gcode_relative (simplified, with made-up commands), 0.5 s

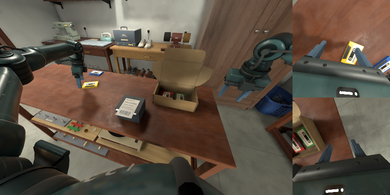R 530 -230 136, 18 -3 -98, -14 -99 0, 60. L 500 589 73, -15 20 -97, 79 61 0, 92. Base. Head 17 41. Camera 110 25 415, 72 22 -66, 29 -96 0

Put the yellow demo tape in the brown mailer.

M100 (base) -3.7 18.5 -1.9
